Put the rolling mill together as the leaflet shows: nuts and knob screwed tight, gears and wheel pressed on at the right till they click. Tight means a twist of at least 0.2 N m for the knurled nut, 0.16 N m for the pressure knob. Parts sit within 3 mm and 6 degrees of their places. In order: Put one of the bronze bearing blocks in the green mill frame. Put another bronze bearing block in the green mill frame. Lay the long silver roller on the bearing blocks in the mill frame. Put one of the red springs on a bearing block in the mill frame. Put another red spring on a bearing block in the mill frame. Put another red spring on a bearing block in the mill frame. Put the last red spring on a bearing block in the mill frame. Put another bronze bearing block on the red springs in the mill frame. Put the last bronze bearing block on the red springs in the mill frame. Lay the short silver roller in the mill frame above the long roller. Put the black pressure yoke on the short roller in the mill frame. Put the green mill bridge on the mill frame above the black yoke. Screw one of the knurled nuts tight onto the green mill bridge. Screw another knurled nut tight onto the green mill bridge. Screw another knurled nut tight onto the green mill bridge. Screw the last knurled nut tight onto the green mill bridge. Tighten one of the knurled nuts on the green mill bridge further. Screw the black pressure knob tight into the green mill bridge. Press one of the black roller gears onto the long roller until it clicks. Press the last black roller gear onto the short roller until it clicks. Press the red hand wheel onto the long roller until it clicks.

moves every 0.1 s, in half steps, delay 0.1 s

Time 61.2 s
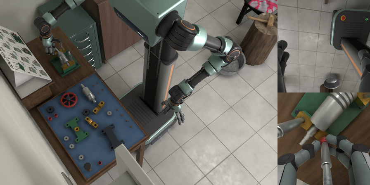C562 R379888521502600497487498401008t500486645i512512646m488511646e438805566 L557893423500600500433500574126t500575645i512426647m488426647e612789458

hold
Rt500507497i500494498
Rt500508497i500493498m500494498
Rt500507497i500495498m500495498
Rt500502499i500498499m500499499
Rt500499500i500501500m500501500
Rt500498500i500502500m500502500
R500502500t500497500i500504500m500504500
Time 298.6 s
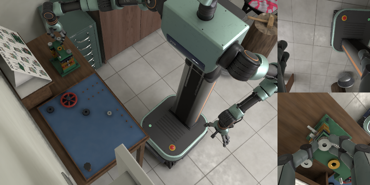C562 R390866529500600500598500480017t500482646i512516646m488516646e468791532 L619902395500600500432500573126t500575645i512426647m488426647e673798430

R504496500500614500500
R504496500500616500500
R504496498500616500500t500507498i500497499m500497499
R506496499500616500500m500496499
R506496499500618500500
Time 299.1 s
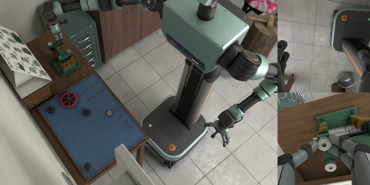C562 R391866530500600500536500407017t500482646i512516646m488516646e468791533 L619903395500600500432500573126t500575645i512426647m488426647e673798430

R504496498500618500500
R504496496500616498500
R504496496500616500500
R504498496500616500500t500505498m500497499
R504496496500614500500i500498499
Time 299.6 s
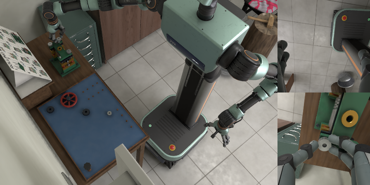C562 R391866530500600500428500431017t500482646i512516646m488516646e469791533 L619903395500600500432500573126t500575645i512426647m488426647e673798430

R504496496500616500500
R502498496500616500500m500496499
R502498496500614500500i500497499m500495498
R502496496502616500500t500506498i500496499m500494498
R502496498502616500500
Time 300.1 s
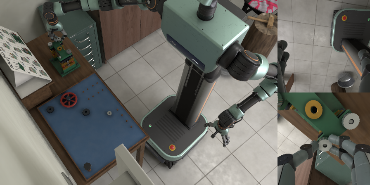C562 R391866529500600500402500519017t500483645i512517646m488517646e469791533 L619903395500600500432500573126t500575645i512426647m488426647e673798430

R500496498500618500500
R502496498500616500500i500495499
R502496498500618500500
R502498498500616500500t500505498
R502498498502618500500
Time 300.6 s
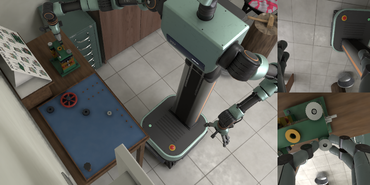C562 R391866529501600500480500598017t500483645i512517646m488517646e468791532 L618902395500600500432500573126t500575645i512426647m488426647e673798430

R502496498502614500500t500503499i500498499m500497499
R502496500500614500500t500501500i500499500m500499500
R502498500500580500500t500499500i500502500m500502500
R504498498500496500500t500498500i500503500m500503500
R504496498500418500500t500496500i500504500m500504500
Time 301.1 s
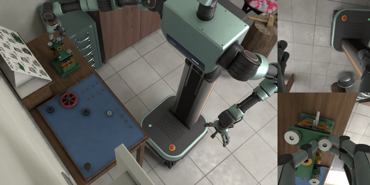C562 R390866529501600500561500579019t500482646i512517646m488518646e468791532 L619903395500600500432500573126t500575645i512426647m488426647e673798430

R504496498500388500500i500504500
R504498498500384500500
R504498500498384500500t500498500
R504498500498386500500m500501500
R502496500500384502500
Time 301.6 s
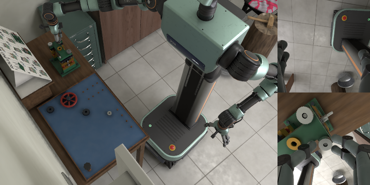C562 R391866529501600500466501594027t500478646i512522646m488522647e468791532 L619903394500600500432500573126t500575645i512426647m488426647e673798430

R504496500500382502500t500499500
R504496502500382500500
R502498500500384500500
R502498500498386500500
R502498500498384500500
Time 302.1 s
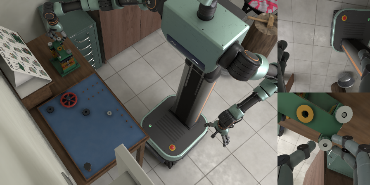C562 R391866529500600500403500525029t500476646i512522646m488522647e469791533 L619903395500600500432500573126t500575645i512426647m488426647e673798430

R502496502500384500500
R502498500500386500500
R500498500500386500500
R500498500500384500500
R500496500500382500500
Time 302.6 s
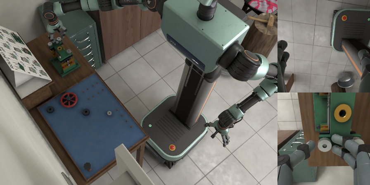C562 R391866529501600500438500421029t500476646i512522646m488522647e468791532 L619903395500600500432500573126t500575645i512426647m488426647e673798430

R502498500500382500500
R502498500498384500500
R502498500498384500500
R500496498500384502500
R500498498500382502500
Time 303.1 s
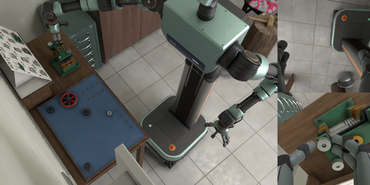C562 R391866530501600500529499404029t500476646i512522646m488522647e468791532 L619903395500600500432500573126t500575645i512426647m488426647e673798430

R500498498500384500500t500505500i500495500m500495500
R502498498500386500500
R502496498500394500500t500505500m500495500
R502496498500436500500t500503499i500499499m500499499
Rt500507497i500496498m500496498
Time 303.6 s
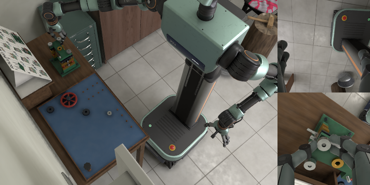C562 R391866529501600500598499483020t500480646i512518646m488518647e468791532 L619903395500600500432500573126t500575645i512426647m488426647e673798430

R502498498500496500500t500508496i500495498m500495498
Rt500510496i500494498m500494498
Rt500512495i500492497m500492497
R504496498500512502500t500514495i500491497m500491497
R504496498500552502500
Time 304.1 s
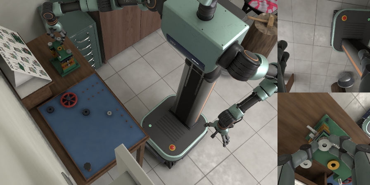C562 R390867529501600500599499487017t500482645i512517645m488516645e468791531 L618902395500600500432500573126t500575645i512426647m488426647e673798430

R504496500500594500500i500491497
R504496500500612500500
R504496498500616500500t500513495i500492498
R504496498500614500500t500512495
R506496499500616500500i500493498m500493498
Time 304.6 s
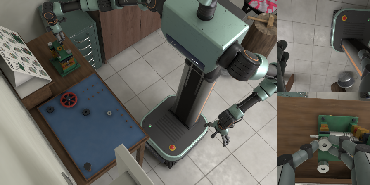C562 R391867530500600500552500414016t500483645i512516645m488515645e468791532 L618902395500600500432500573126t500575645i512426647m488426647e673798430

R506496499500616500500t500511496m500494498
R504496498500614500500i500494498
R504496496500616500500t500510496m500494498
R504496496500618500500
R504496496500616500500i500495498
